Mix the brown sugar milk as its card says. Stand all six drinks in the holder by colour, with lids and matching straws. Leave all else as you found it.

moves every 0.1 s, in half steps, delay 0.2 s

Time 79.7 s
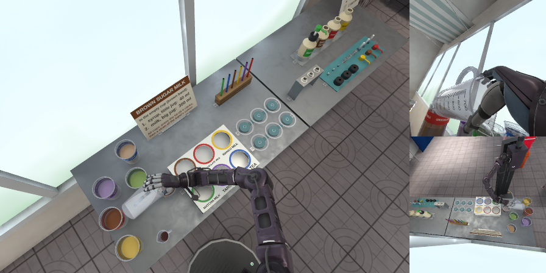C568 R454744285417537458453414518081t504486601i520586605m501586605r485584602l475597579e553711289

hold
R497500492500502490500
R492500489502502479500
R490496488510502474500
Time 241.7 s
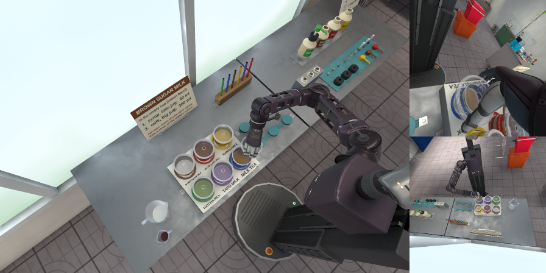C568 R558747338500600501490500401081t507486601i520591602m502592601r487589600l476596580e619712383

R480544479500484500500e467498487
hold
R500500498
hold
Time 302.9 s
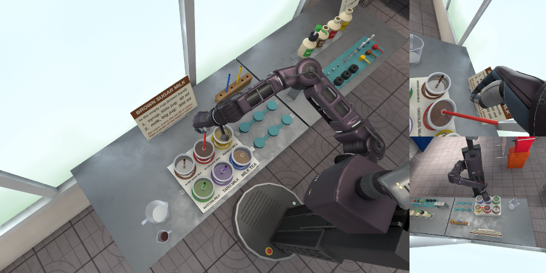C568 R501711339500600500401500516000t513533604i514542604m506537555r491535550l482534545e583658367

R510494547476502500500t500493500i499509501m500499504r500500502
R513492561468502502500t499488501i498515501m500499506r501498503l501498503
R513494563466502502500t499489501i498514501r500498503l501498503
R513494561466502502500i499509500m500500502r500499503e534532535
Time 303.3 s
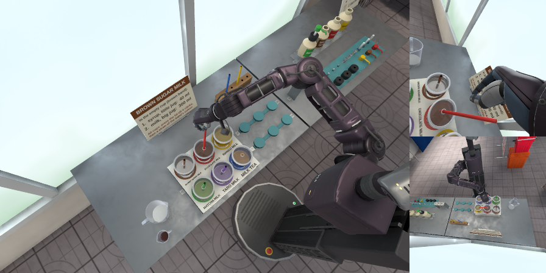C568 R502710343500600492401502517000t513531604i514544605m506537557r491535550l482534546e587660371

R513494561468502502500m499500501
R513492561468504504500l500500501
R512498559468504502500r500500501
R512514555470502501500r500500501l500501501
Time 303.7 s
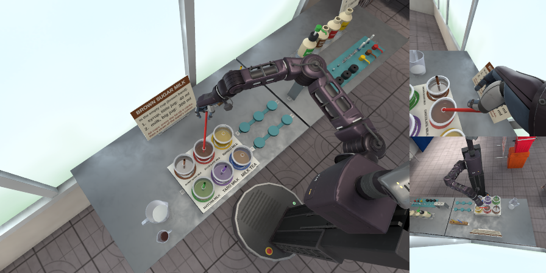C568 R504709355499595469402505517013t512521605i513558605m506536561r492533554l482532549e594667378

R510530547474502501500
R505526528484502501500
hold
hold
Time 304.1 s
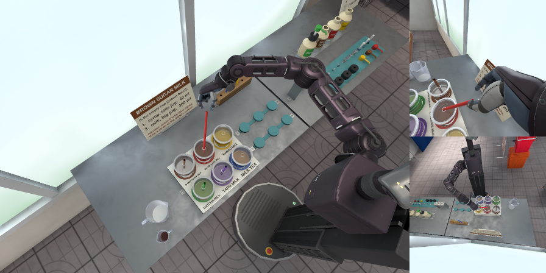C568 R507711367497586449402507518014t512520605i513558605m505536562r492533555l482533550e598676382

R501498494
hold
hold
R501516492498500500500
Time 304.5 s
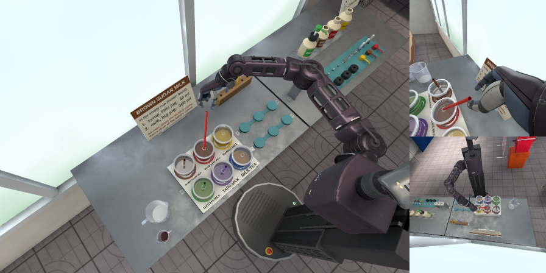C568 R507713368497585447402508518014t512520605i513558605m505536562r492533555l482533550e598678382

R501532484
R501538480498500502500
R499528482498500502500
R501524482
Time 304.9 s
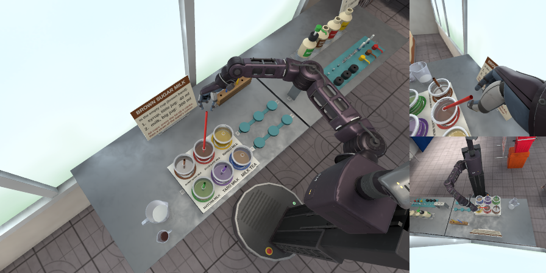C568 R507716367497584446402508518014t512520605i513558605m505536562r492533555l482533550e598679382

R501520484
R500512488
hold
hold
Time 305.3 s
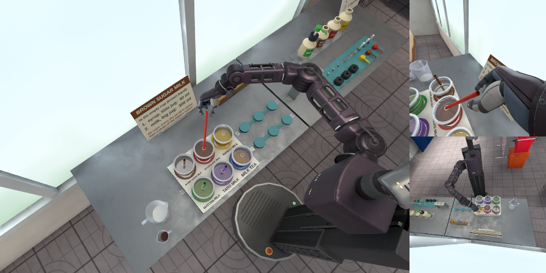C568 R507721364496584445402507518014t512520605i513558605m505536562r492533555l482533550e598682382

hold
Rt500507500i500495500
hold
Ri500495500
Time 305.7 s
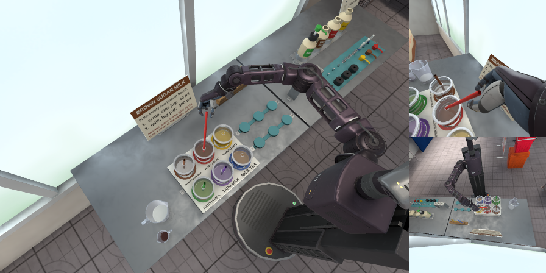C568 R506722363496584445402507518014t512520605i513558605m505536562r492533555l482533550e598683382

Rt500506500i500494500
Rt500506500i500495500
Rt500506500i500494500
Rt500506500i501494500
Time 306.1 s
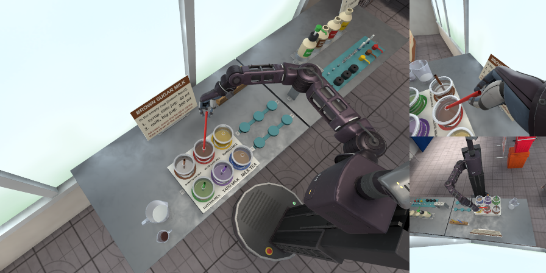C568 R506722363496584445402507518004t512527605i513553606m505536562r492533555l482533550e598683382

Rt501505498i501495498
Rt501507497i501493497m500500498r500501498l500500498
Rm501500497r500500497
Rt500510497i501491498
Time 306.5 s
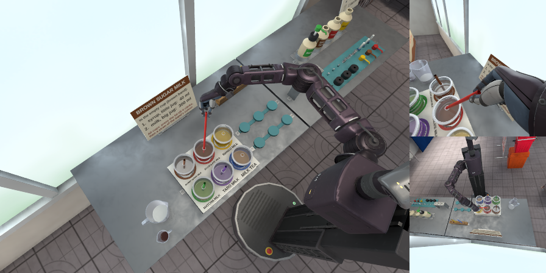C568 R506722363496584445402507518000t512531606i513549606m505536562r492533555l482533550e598683382

Rm500500497r500500498l501500498
Rm500500497r500500498
hold
Rt501509498m500501498r500501498l500501498
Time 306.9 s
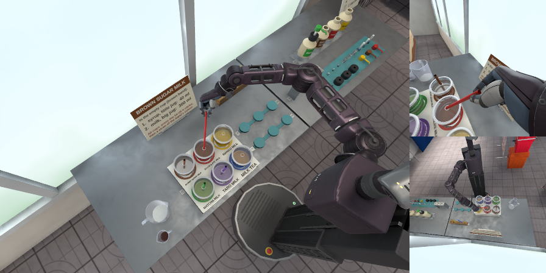C568 R506722363496584445402507518000t512532605i513548606m506536559r492533552l482533548e598683382

R501498494504500499500
R499488474516500499500
R498476452530498497500e488440492
R497474436538498497500
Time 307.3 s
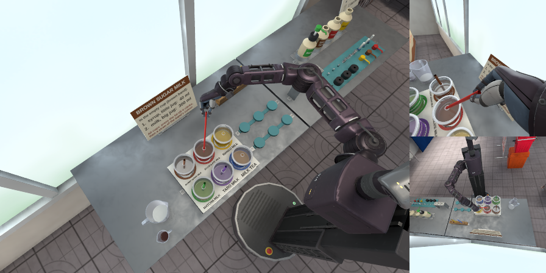C568 R506722363496584446402507518000t512532605i513548606m505537556r492534550l482534545e598682382

R496482432540500497500
R496494432540500497500
R497508434540500497500
R497532438536500498500
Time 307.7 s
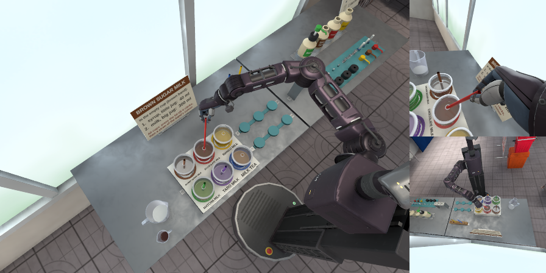C568 R506718353498594467402504519000t512532605i513548606m505537556r492534550l482534545e595670380

R496556444532500498500
R497574460522500498500e458518471
R500582476514500498500e466530478
R502578486508500499500
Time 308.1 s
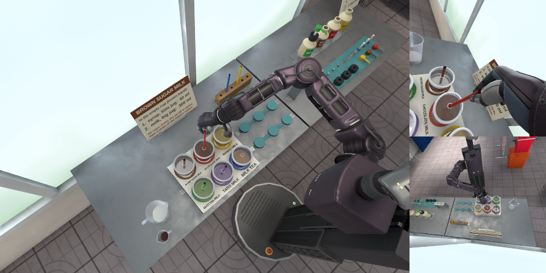C568 R505724342499600492402501520000t512532605i513548606m505537556r492534550l482534545e587665372

R502570489506500501500
R501556494504500501500
R501546496
R500526498
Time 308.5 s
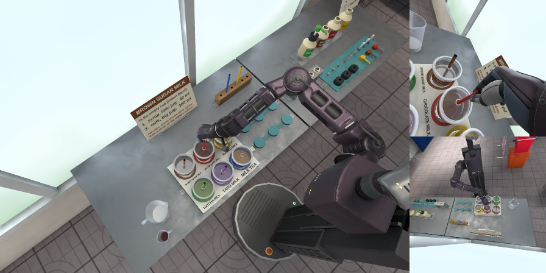C568 R505740339500600499402500520000t512532605i513548606m505537556r492534550l482534545e581671369

R502510498t502508497
hold
hold
hold
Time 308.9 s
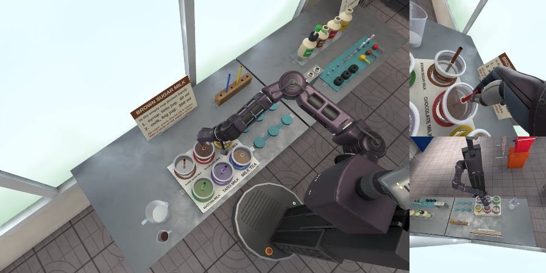C568 R505746339500600500402500520000t512533605i513548606m505537556r492534550l482534545e580676369

Rt501504499i501496499
Rt500500501i500501500
Rt500498500i500502500
Rt500496500i499504500
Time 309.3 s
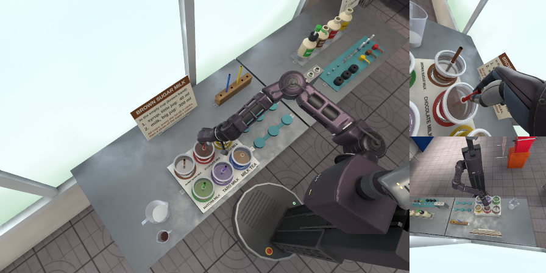C568 R505746339500600500402500520000t512532605i513548606m505537556r492534550l482534545e580676369

Rt500490499i499509499m500500502r500500501l500500501
Rt500488499i499511499r500499502l500499503
Rt500491499i499507499m500501503r500498503
Rt500496500i500503500m500500502l500499503
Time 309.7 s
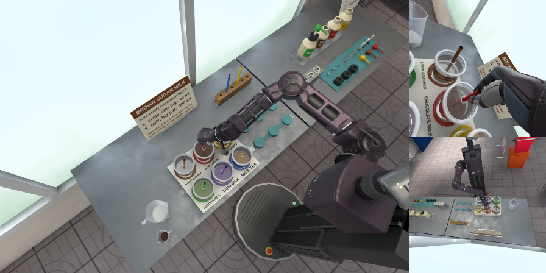C568 R505746339500600500402500520004t512528605i513552606m505537556r492534550l482534545e580676369

Rm500500502r500500502
Ri500499500m500500502
Ri500499500r500500501l501500501
Rm500500502r500500501
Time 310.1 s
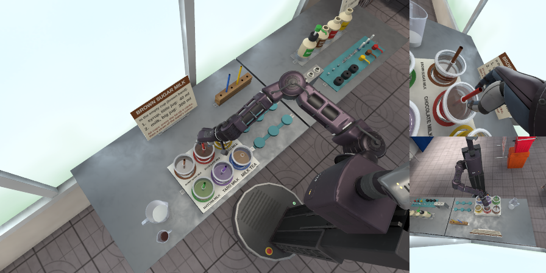C568 R505746339500600500402500520017t512519605i512560605m505537559r492533553l482533549e580676369

R502484502r500500501
R504456510500502500500
R512446536500506500500m500499501r500501501e525458518
R525466573500510500500
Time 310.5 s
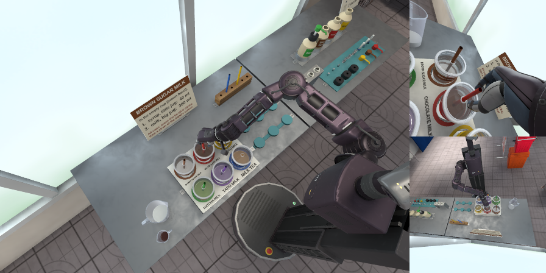C568 R505746339500600500402500520016t512520605i512559605m505537561r492533554l482533550e581676369

R536488599500512500500
R537498607500514500500
R537498609502514500500e555498537
R537496607502514500500e556494533
